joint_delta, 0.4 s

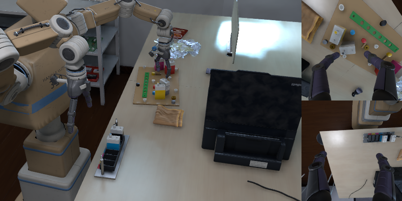R joints 153 36 -113 126 -74 48 86, 281 -245 385, 0 0 -100, 0 100 0, 126, tips 0 -74 146, 0 74 147. L joints 105 63 -124 68 -72 15 53, 371 571 131, 0 -2 -100, -75 67 -1, 63, tips 0 40 146, 0 -40 147. Torso joints 504. Base. Camera 741 -1147 1094, -20 81 -55, 97 26 2

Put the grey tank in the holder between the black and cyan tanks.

R500500500501500500500500t500500500i500500500 L480477495409504524501501t500500500i500500500
